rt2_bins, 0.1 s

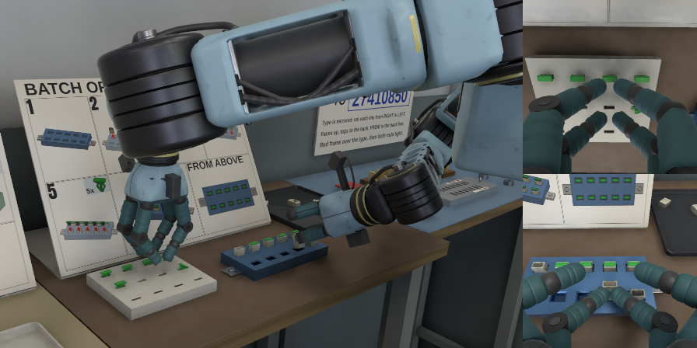R 363 -80 61, 83 -26 -50, -29 -96 1, 37, tips 19 -26 111, 19 27 111, -19 8 129, -19 -8 128. L 500 124 47, -1 0 -100, -29 -96 0, 6, tips 19 11 131, 19 -11 131, -19 -10 131, -19 10 131. Base. Camera 2 727 394, 46 -84 -27, -86 -50 8

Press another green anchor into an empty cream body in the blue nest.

0 128 128 127 127 122 128 172 128 128 128 128 128 128 128 128 128 128 128 128 128 128 127 128 128 128 242 128 128 128 128 128 128 128 128 128 128 128 128 128 128 128
